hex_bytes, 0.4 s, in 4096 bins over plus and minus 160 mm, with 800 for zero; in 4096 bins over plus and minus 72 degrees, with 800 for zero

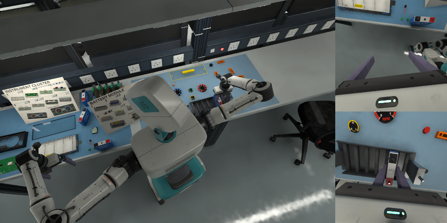R 365 1173 745, 0 100 0, 96 0 27, 33. L -612 983 186, 0 100 0, 86 0 50, 128. Base. Camera 2004, -3 87 48, 100 3 0

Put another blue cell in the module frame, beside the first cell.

8057FA75A7FD807800BD6800800800800800800000800800800
